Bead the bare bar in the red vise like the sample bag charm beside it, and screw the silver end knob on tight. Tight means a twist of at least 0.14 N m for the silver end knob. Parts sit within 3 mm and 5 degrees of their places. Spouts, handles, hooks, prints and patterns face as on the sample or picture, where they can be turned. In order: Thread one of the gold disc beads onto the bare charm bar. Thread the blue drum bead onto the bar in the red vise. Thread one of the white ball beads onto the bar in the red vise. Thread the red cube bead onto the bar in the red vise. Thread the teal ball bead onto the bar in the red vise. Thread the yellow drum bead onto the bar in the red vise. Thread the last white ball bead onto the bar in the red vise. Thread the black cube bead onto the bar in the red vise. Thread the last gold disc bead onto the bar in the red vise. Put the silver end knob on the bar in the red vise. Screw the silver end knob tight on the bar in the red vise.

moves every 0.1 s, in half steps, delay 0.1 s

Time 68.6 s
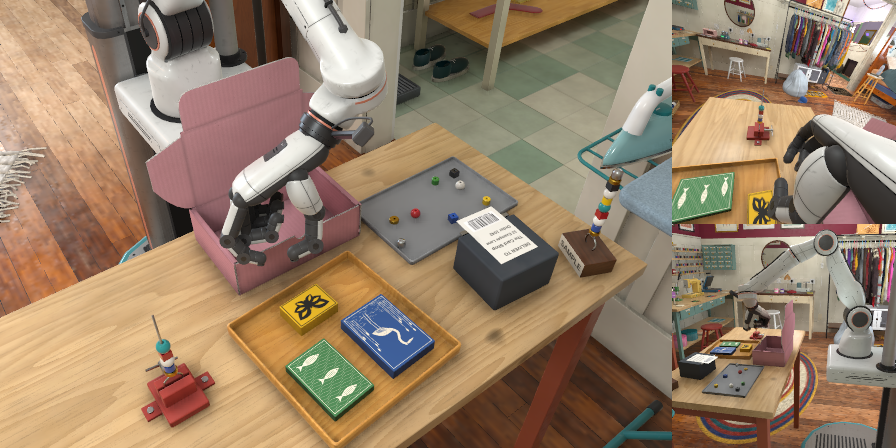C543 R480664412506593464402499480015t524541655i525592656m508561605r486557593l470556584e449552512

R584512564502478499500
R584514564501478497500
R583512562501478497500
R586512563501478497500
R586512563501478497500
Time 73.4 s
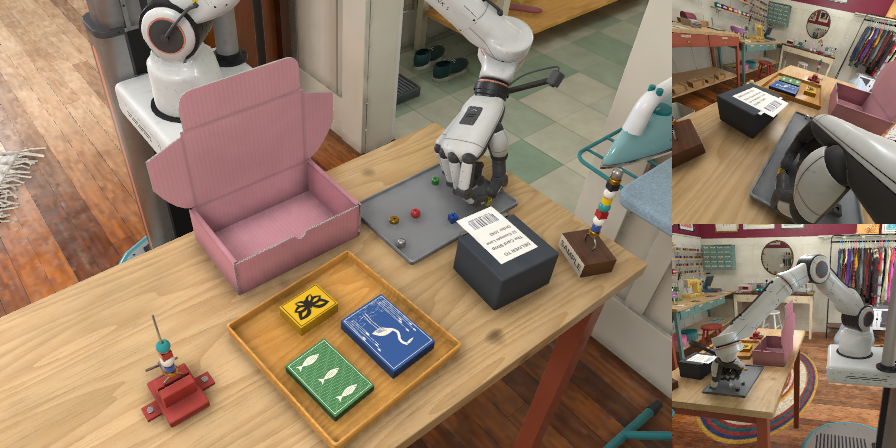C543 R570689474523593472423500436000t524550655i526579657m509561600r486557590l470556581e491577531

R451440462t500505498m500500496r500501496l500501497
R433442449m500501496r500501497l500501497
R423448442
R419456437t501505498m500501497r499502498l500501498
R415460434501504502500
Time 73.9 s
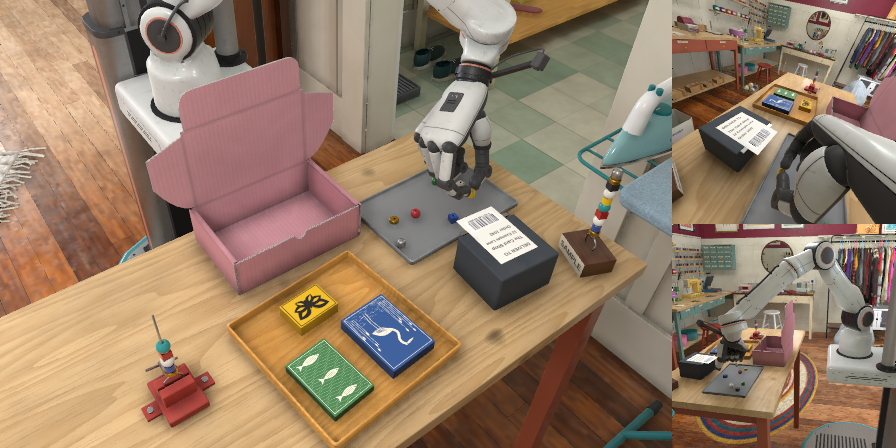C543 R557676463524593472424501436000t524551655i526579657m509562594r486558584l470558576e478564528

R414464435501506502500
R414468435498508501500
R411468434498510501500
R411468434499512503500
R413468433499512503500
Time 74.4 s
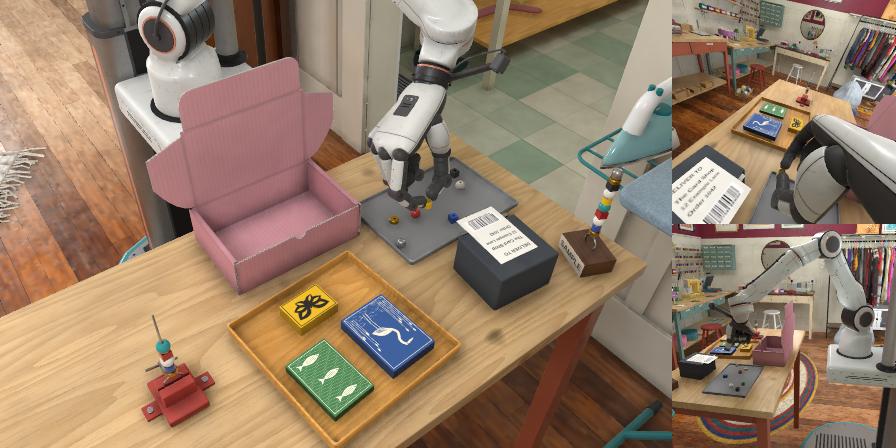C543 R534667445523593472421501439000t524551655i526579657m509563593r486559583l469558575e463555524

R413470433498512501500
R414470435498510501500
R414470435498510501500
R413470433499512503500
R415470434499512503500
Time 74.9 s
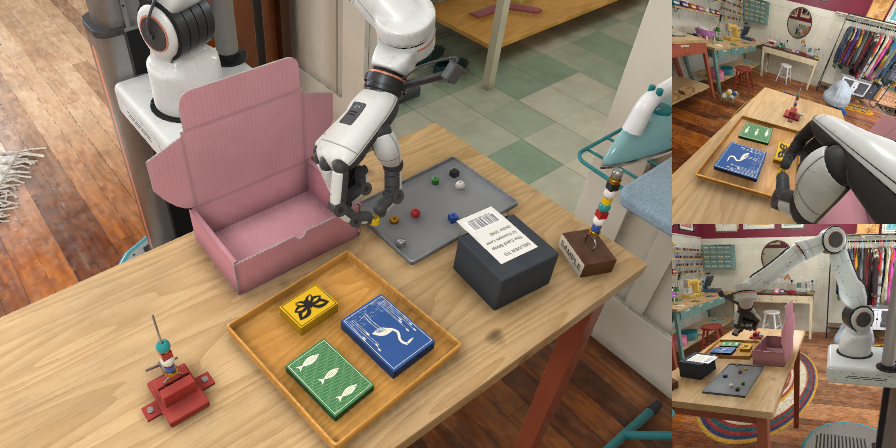C543 R511659427520593470415501447000t524551655i526579657m509563593r486559583l469558575e451550521

R415468434498512501500
R413468433498512501500
R414470435499510503500
R415470434498510501500
R416470436498510501500
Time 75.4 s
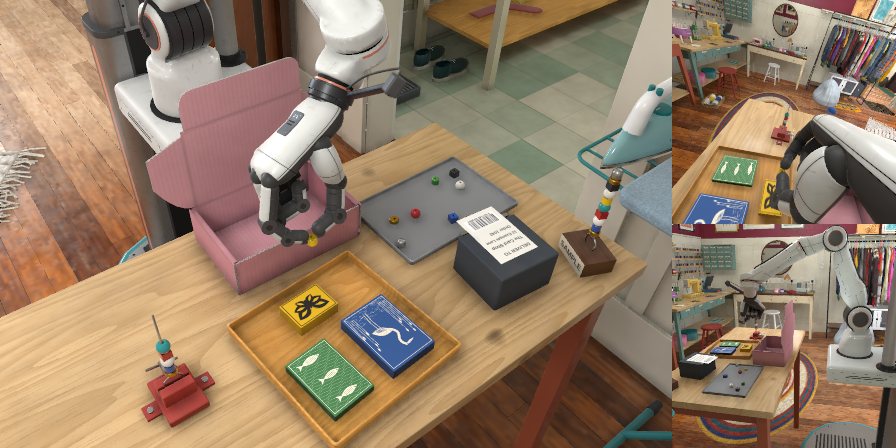C543 R487651409517594469411501455000t524551655i526579657m509563593r486559583l469558575e443548518

R415472434496510501500
R414474435499508503500
R413476433499506503500
R413480433
R415486434
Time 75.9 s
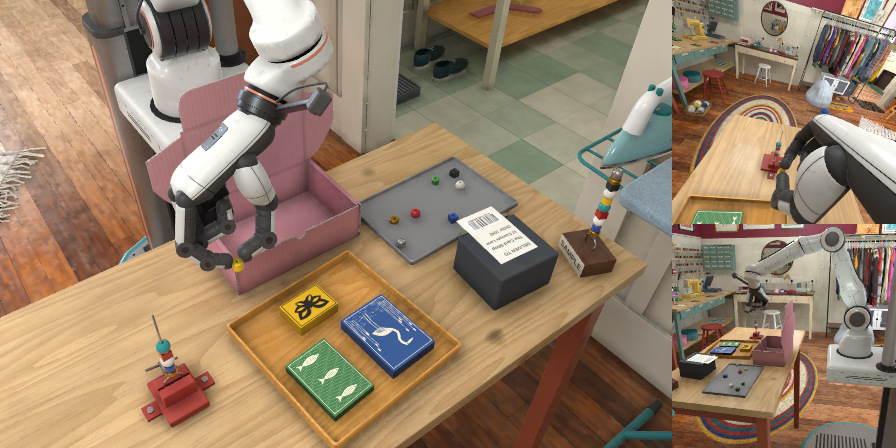C543 R464644390514594468408501462000t524551655i526579657m509563593r486559583l469558575e438549513

R418492435498502501500
R428500445
R446504460
R468506475
R486504490
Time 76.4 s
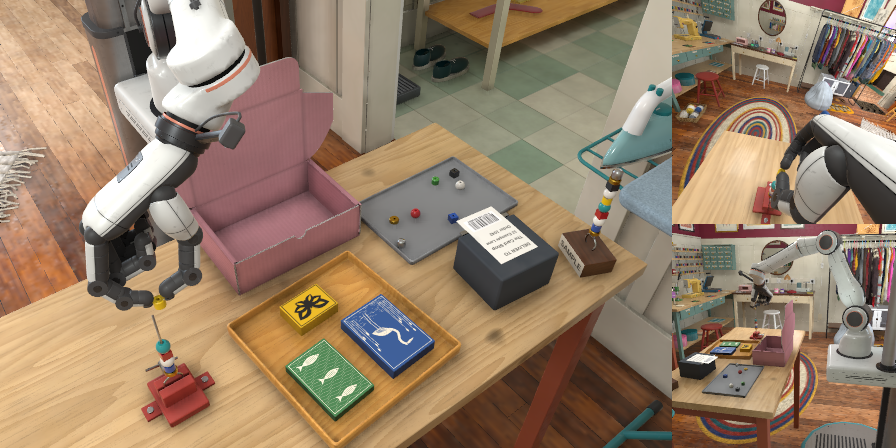C543 R444643374514594468407501462000t524550655i526579657m509563593r486559583l469558575e434551505

hold
hold
R501498502498500501500
hold
hold
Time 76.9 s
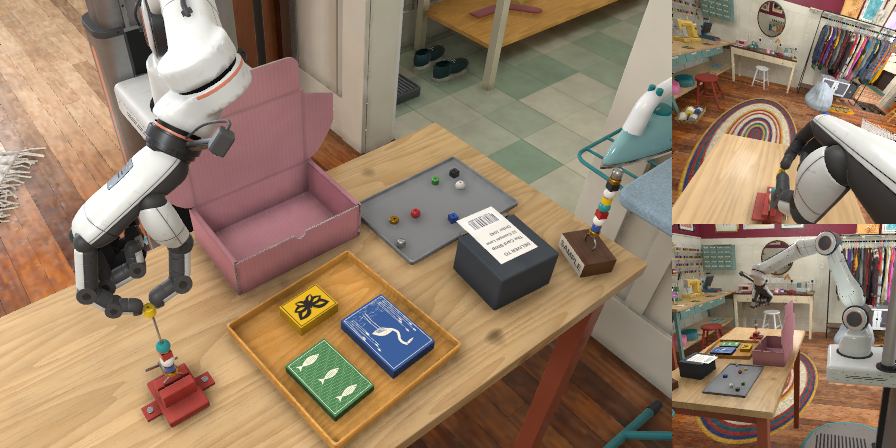C543 R442643373514593467407500462000t524550655i526579657m509563593r486559583l469558575e434552504

R500500506
R499504509
R498506507
R499506504
R499510503
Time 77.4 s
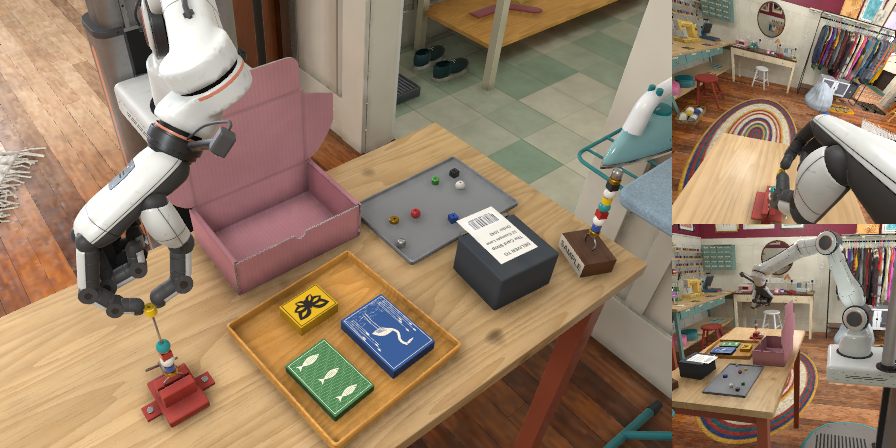C543 R442644374514593466407500463000t524550655i526579657m509563593r486559583l469558575e434552505

R499512503
R498518501
R498524501
R499540503
R501550502
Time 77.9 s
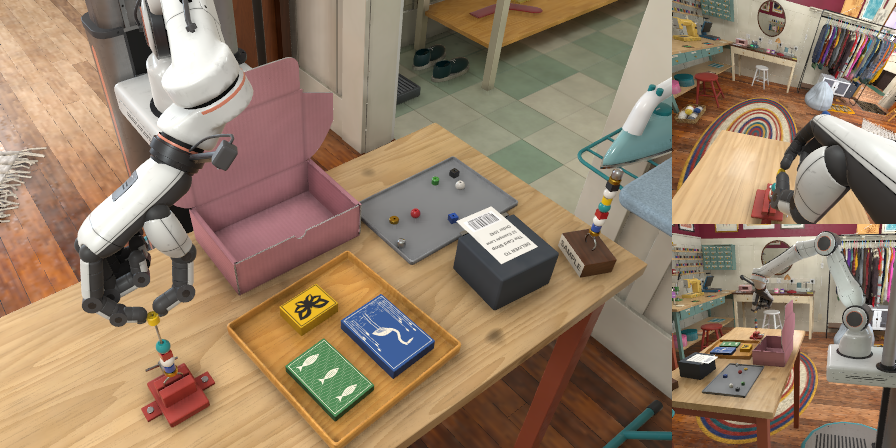C543 R442649374513593467407500462000t524550655i526579657m509563593r486559583l469558575e434552503

R501544502
R499530503
R499512503
R499504503
hold
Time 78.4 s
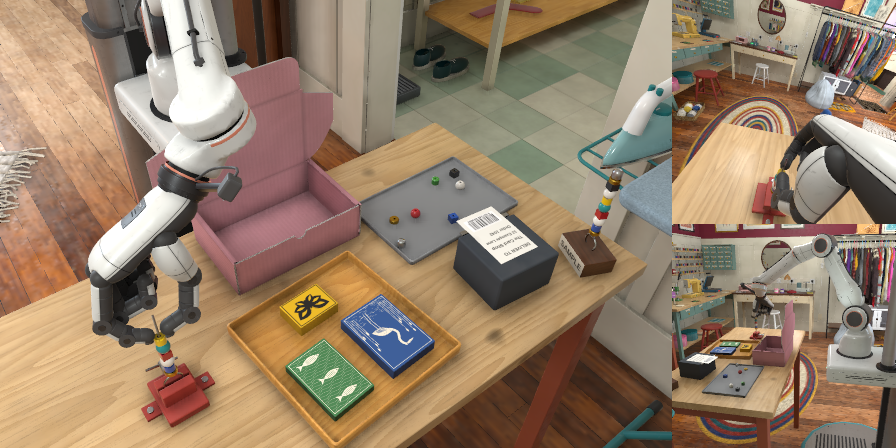C543 R442659374513593467407500463000t524550655i526579657m509563593r486559583l469558575e436554500

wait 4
R501496504
hold
hold
hold
Rt501503499i500498499
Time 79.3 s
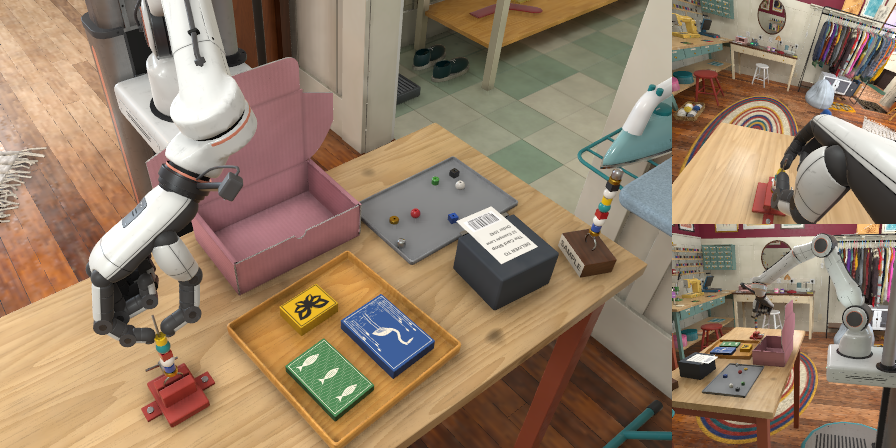C543 R442659374513593467407500463000t524551655i526579658m509563593r486559583l469558575e436554500

Rt500500501i500499500
Rt500499500i500501500
R499496503t500498500i500502500
R496490512t500497500i500503500
R490482525t500494500i499508500m500499504r500499503l500499502
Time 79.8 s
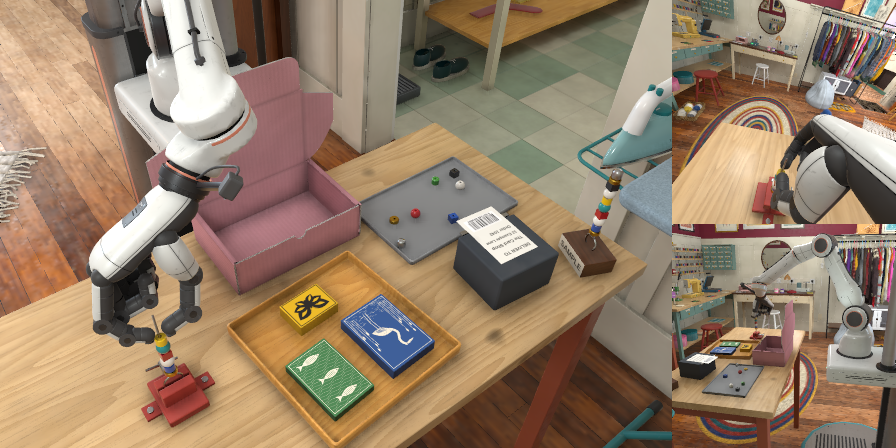C543 R442659374513593467407500462001t524549655i526580658m509563593r486559583l469558575e436554500

R485476537t499490499i498512499m500499508r500501505
R490476544t499490500i498512499m500500509r500500505l501496505
R516486552t500494500m500500508r500501505l501497505
R546498560t500498500r500500503
R569508565m500500503r500500503l501500503
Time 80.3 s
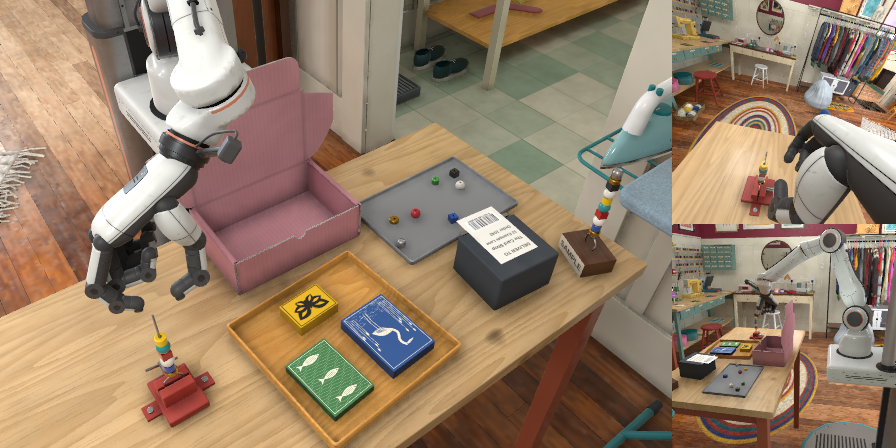C543 R443654385514593466407500462018t524539655i524594657m509562603r486559590l470554580e433549509

R581512567500496500500r500499502l501500502
R587514567502494499500r500499502l501500502
R588516564502492499500l500501502
R590518564502488499500r500499501
R590518562502484499500r500499501
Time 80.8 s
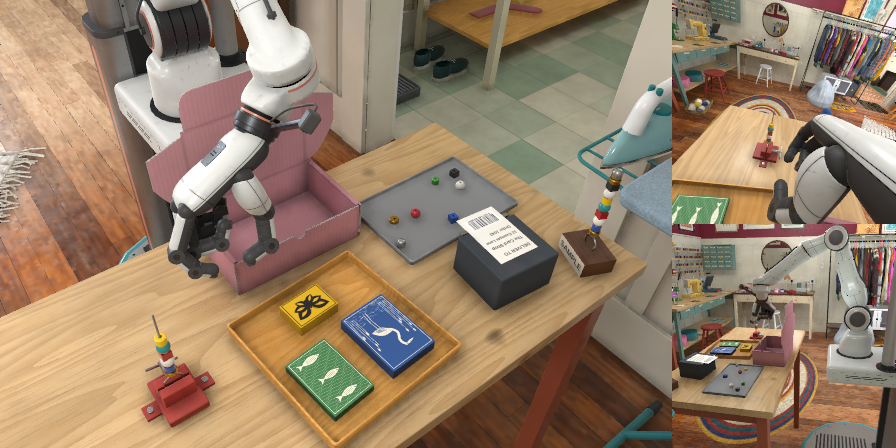C543 R465658403514593466409499458019t524538655i524595657m509562605r486558593l470555584e437547517

R590518562504484499500r500499501
R589518566504484499500
R585516566501484497500
R585516568501482497500
R583518568502482499500
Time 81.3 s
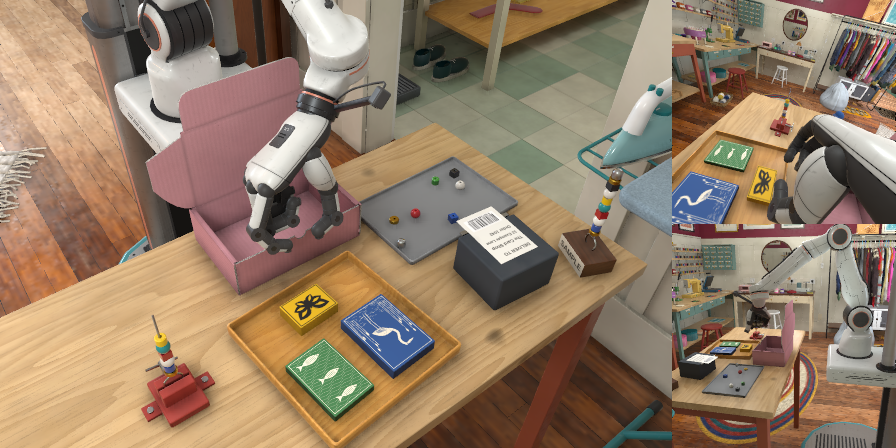C543 R489663420519593469416499446019t524539655i524595657m509562605r486557594l470555584e442547522

R584518570502482499500
R583518573503482497500
R578516572503484497500
R577518575502484499500
R576518577502482499500
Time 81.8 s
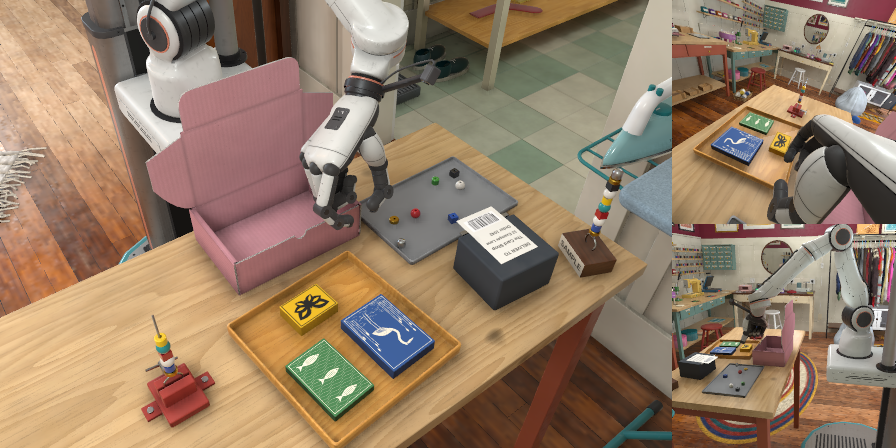C543 R511667440523593472425499434019t524539655i524595657m509562605r486557594l470555584e447548526

R577518579504484499500
R572516579503486497500
R573518580501486497500
R571518581502490499500
R570518579502494499500
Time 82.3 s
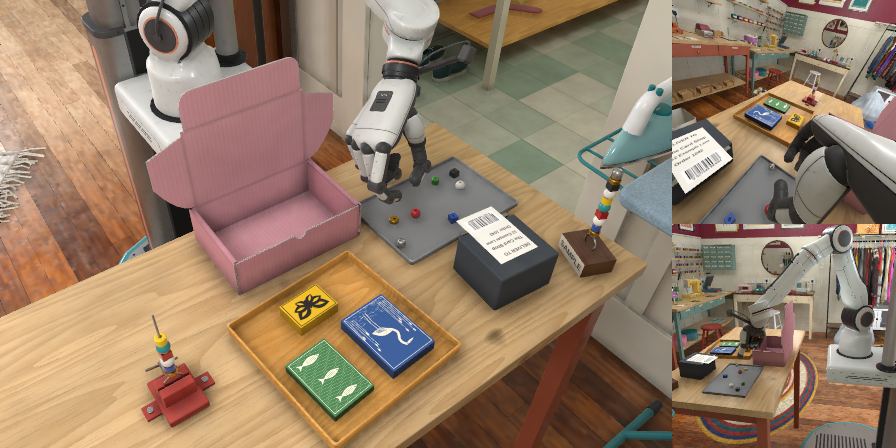C543 R532672461526593475434499425019t524539655i524595657m509562605r486557594l470555584e456550530

R574522578
R573528576504496499500
R572532572
R564536560
R555542548
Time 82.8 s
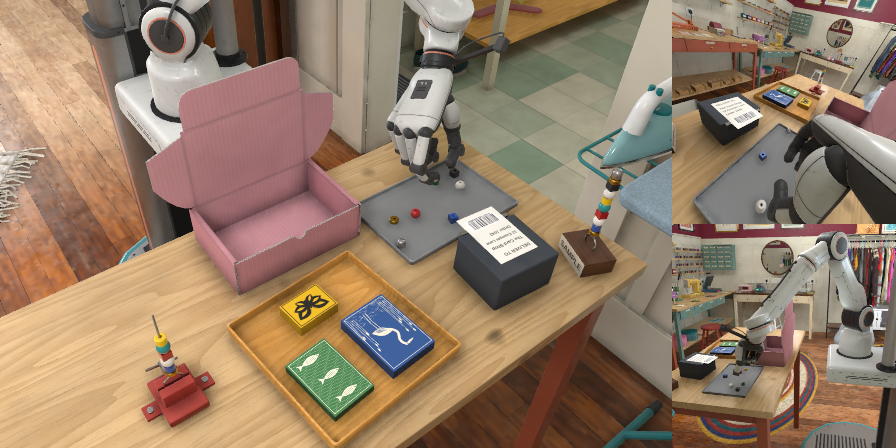C543 R551680482526594477436499423019t524539655i524595657m509562605r486557594l470555584e470557535

R536538525501500497500
R520530510
R508514499
R500504500
hold
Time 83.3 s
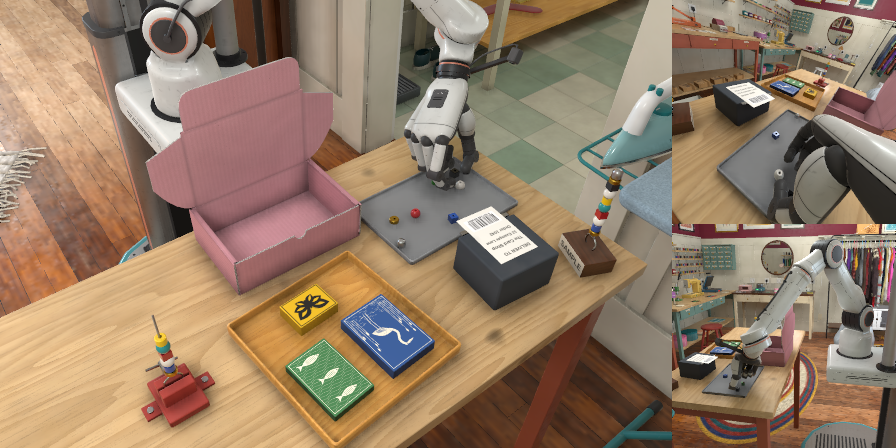C543 R559688487527594477436500423019t524539655i524595657m509562605r486557594l470555584e480564537

R498498501
hold
hold
R497498499
R497498497
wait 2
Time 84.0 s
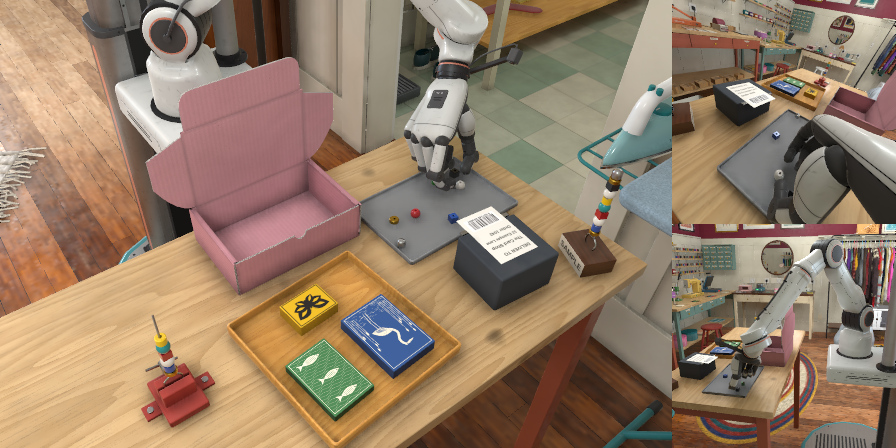C543 R559688487527594477436500423019t524539655i524595657m509562605r486557594l470555584e480564537

hold
R499508498t501505500i501495500
R503516497
R503518497500498500500i501495500
R501512497t500502500i500495500
R499504498i500495500
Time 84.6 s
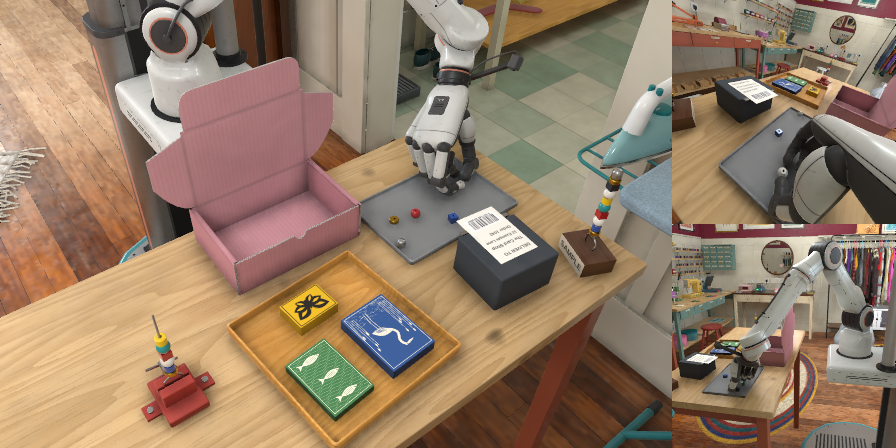C543 R560691486527594478437500423011t525543655i525590657m509562605r486557594l470555584e482566536

R499500498t500502500i501495500
Rt500503500i501495500
Rt500504500i501495500
Rt500504500i500495500
Rt500499500i500499500
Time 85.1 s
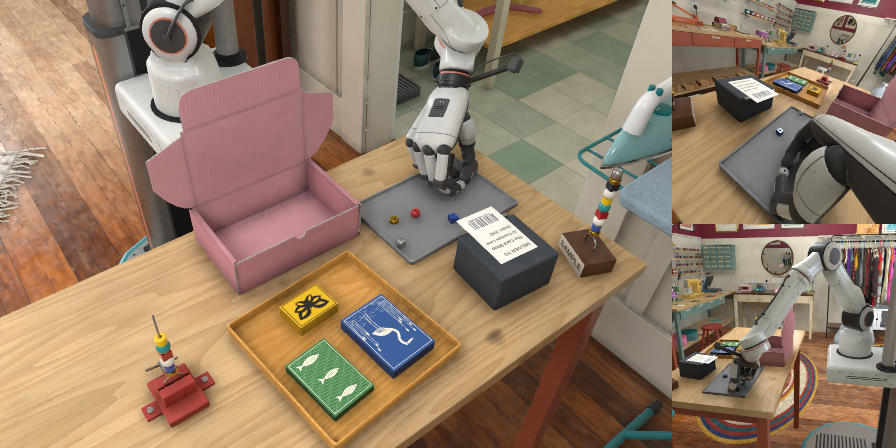C543 R560692486527594478437500423004t524547655i526582657m509562605r486557594l470555584e482566536

Rt500501498i500498498m500500499r500500499l500500499
Rt500502498i500497498m500500495r500500496l501500496
Rt500505498i500496498
R497496499m500500495r500500496l501501496
R495484498m500500496r500500496l501501496
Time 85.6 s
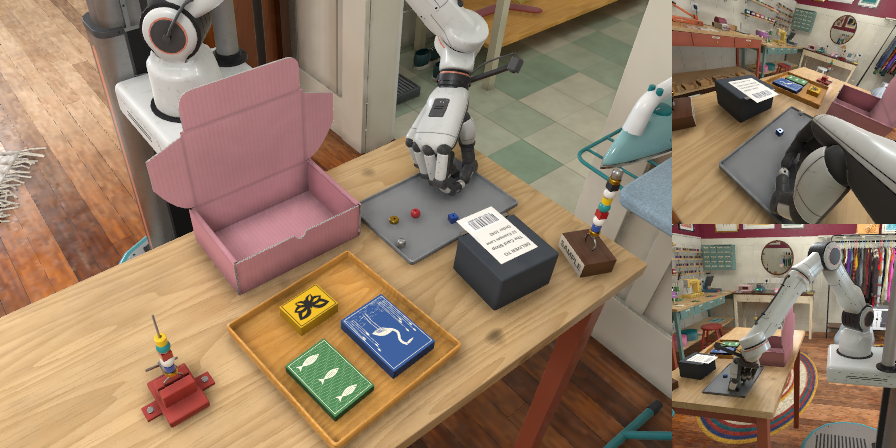C543 R560692486527594478437500423003t524547654i526580656m509562600r486557590l470555581e482566536

R489468493m500500496r500500496
R473452478i501497499m500500496r500501496l500501497
R454442459t501503499m500500496r500501497l500501498
R437442442
R427446432500502500500m500501498r499502498l500501498
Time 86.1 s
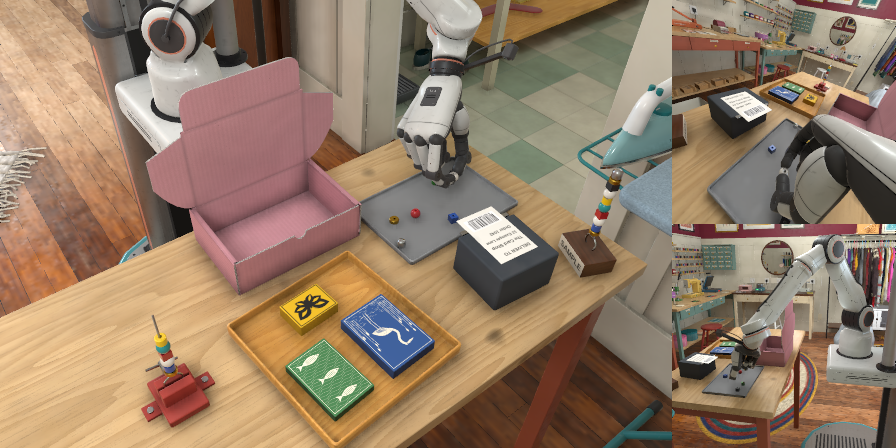C543 R553681479528593478437500423002t524548654i526580657m509562594r486558585l470557576e475560535

R425456431498504501500
R424460427498506501500
R421466426498508501500
R422468428498512501500
R422470428499514503500
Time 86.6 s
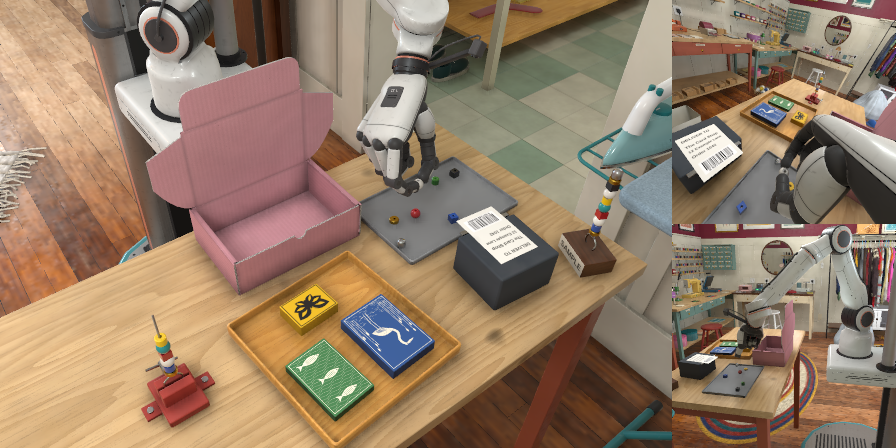C543 R533670459527593477433501425003t524548654i526580657m509563593r486559583l469558575e457551530

R422470428499516503500
R421470426498516501500
R421470426498518501500
R420470424499518503500
R424470427498516501500
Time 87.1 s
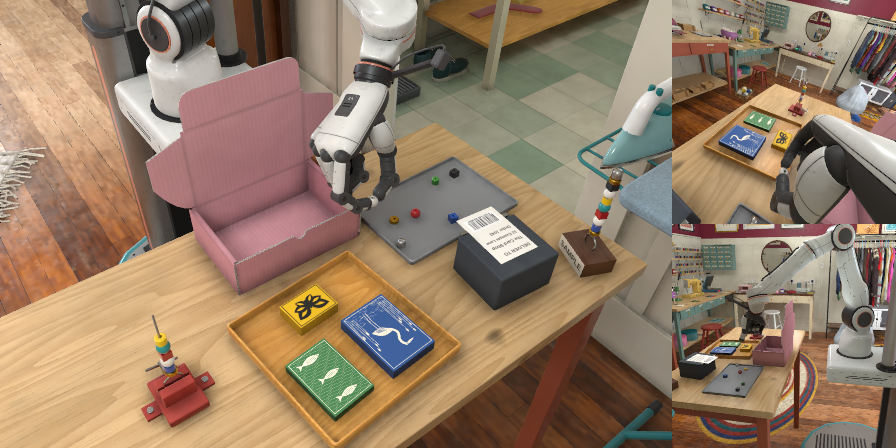C543 R511662439523594474423501436003t524548654i526580657m509563593r486559583l469558575e447547527

R422470428498516501500
R421470426496518501500
R424470427496518501500
R422470428499518503500
R420470424499518503500
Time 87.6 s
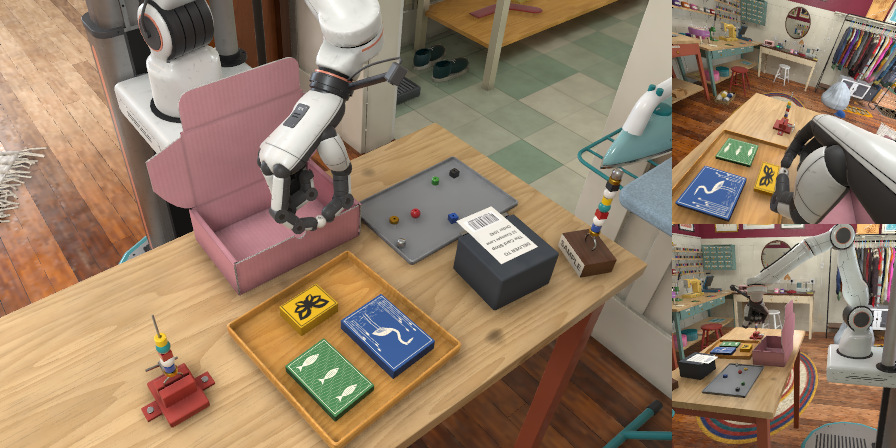C543 R491654419519594470415501447003t524548654i526580657m509563593r486559583l469558575e441546524

R423472425498516501500
R421472426498514501500
R421470426498514501500
R421474426497512503500
R422478428497508503500
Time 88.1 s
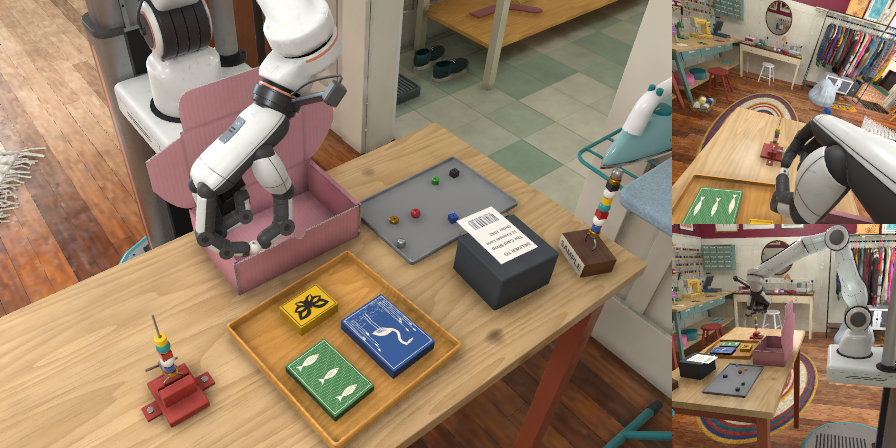C543 R469647399515594469409501459003t524548654i526580657m509563593r486559583l469558575e438547518

R421480426498506501500
R420486424
R426494428
R434500438
R451502456
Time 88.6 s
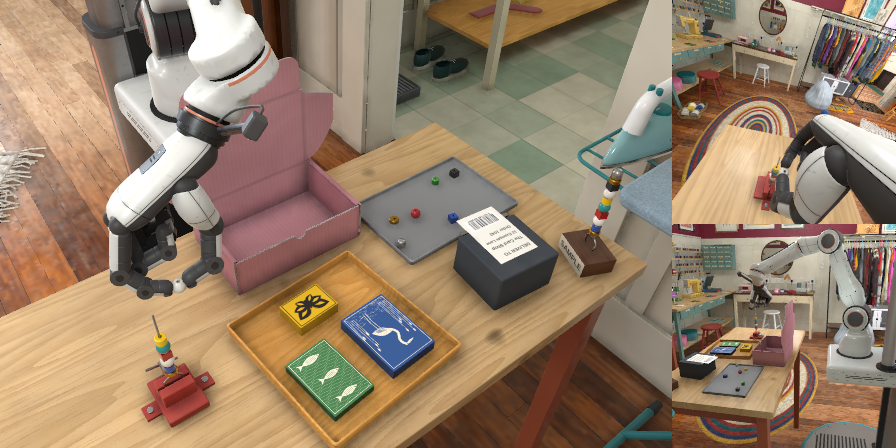C543 R448644378514594468408501462003t524548654i526580657m509563593r486559583l469558575e435550508

R469504473
R487504488
hold
R501498502
Rt502503499i500496498
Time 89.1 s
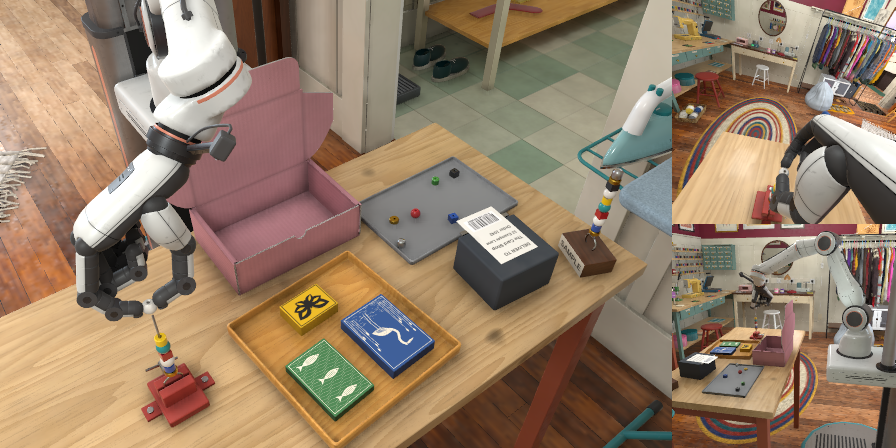C543 R443645373514594468407501462003t524548654i526580657m509563593r486559583l469558575e434552504

hold
hold
hold
R501498504
hold
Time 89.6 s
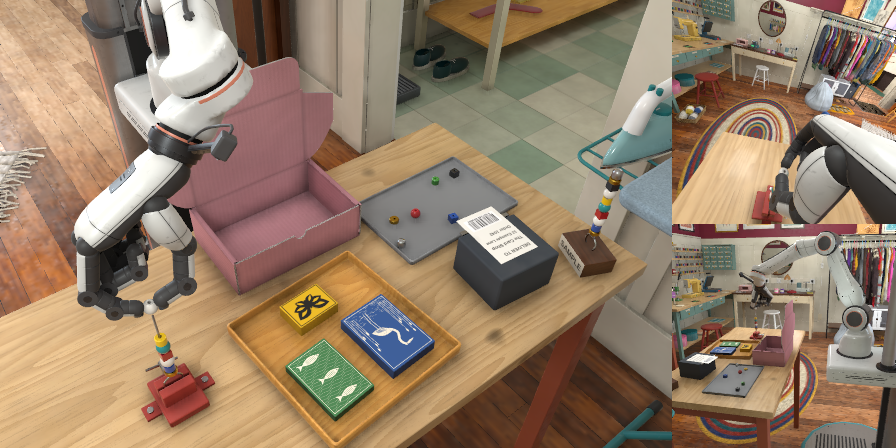C543 R443645373514594467407500462003t525548654i526580656m509563593r486559583l469558575e434552504

hold
hold
R498502501
R496508501
R496514501
R498516501
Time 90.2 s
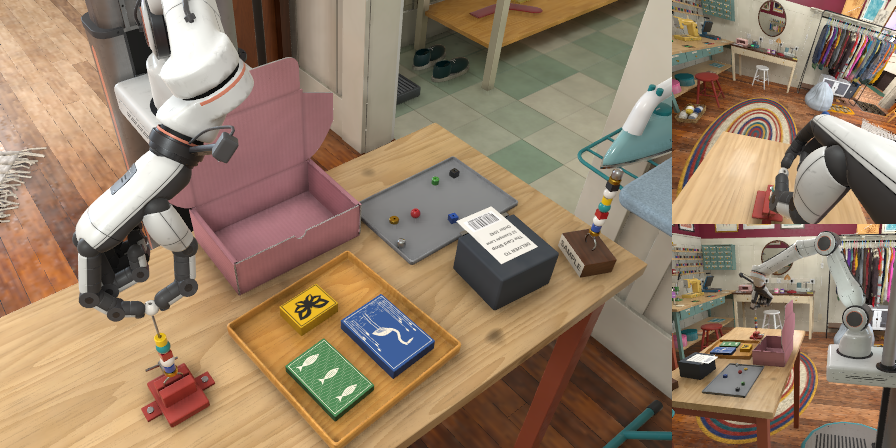C543 R443646373514594467407500462003t525548654i526580656m509563593r486559583l469558575e434552503

R499518503
R499520503
R499528503
R499536503
R501530502
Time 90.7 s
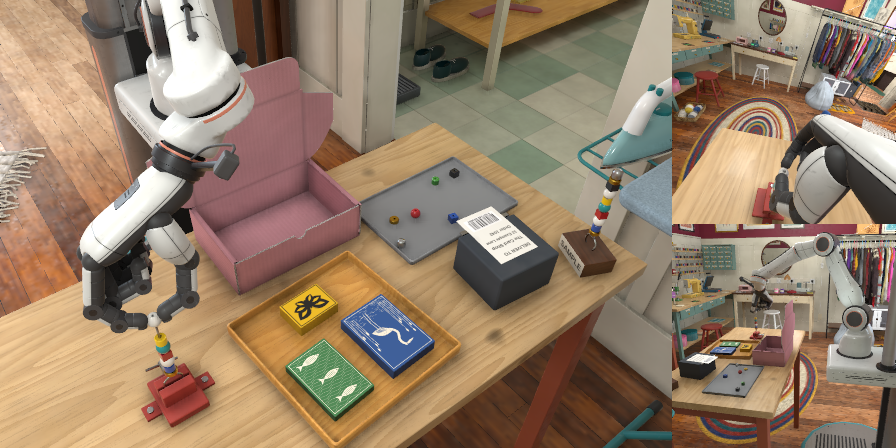C543 R443652373513594468407500462003t525548654i526580656m509563593r486559583l469558575e435553501

R501520502
R499510503
hold
hold
hold
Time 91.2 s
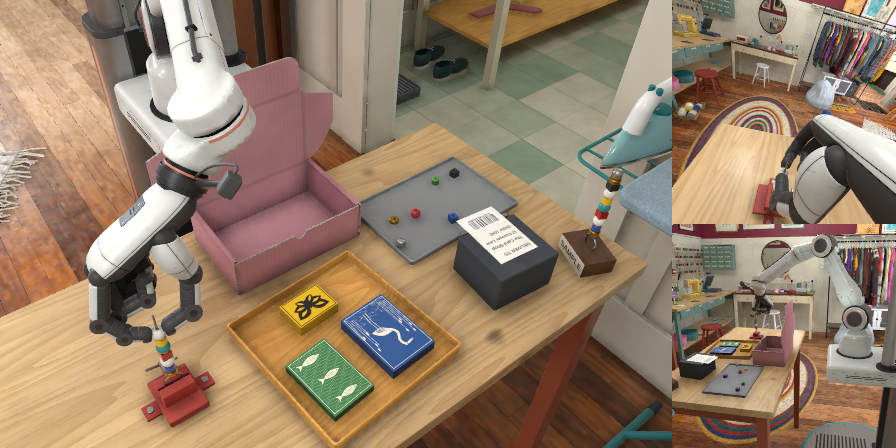C543 R443657373514594467407500462003t525548654i526580656m509563593r486559583l469558575e435554500

hold
Rt500503499i501497499
R501496502t500501500i500499500
Rt500499500i500501500
R499496503t500498500
R494490513t500497500i499502500
